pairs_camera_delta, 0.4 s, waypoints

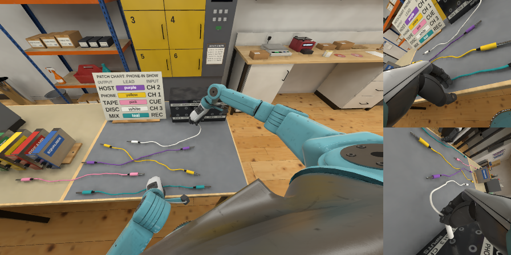R 28 -28 726, -2 37 93, -87 45 -20, 0, tips 15 41 124, 24 50 126, 6 53 126. L -125 270 519, 3 70 71, 47 62 -63, 24, tips 15 -28 124, 24 -67 126, 7 -66 125. Base. Head -28 48. Camera 1450, 0 -66 -75

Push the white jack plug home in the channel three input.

R: position x=+1 y=-6 z=+5 rotation rx=+0.1 ry=+0.0 rz=+0.0 grip=+1 thumb thumb_x=+3 thumb_y=+29 thumb_z=-14 index index_x=-5 index_y=-13 index_z=-7 middle middle_x=-1 middle_y=-15 middle_z=-8 | L: position x=+0 y=+0 z=+0 rotation rx=+0.1 ry=+0.0 rz=+0.0 grip=+1 thumb thumb_x=+0 thumb_y=+0 thumb_z=+0 index index_x=+0 index_y=+0 index_z=+0 middle middle_x=+0 middle_y=+0 middle_z=+0 | base forward=+0 left=+0 turn_left=+0.0
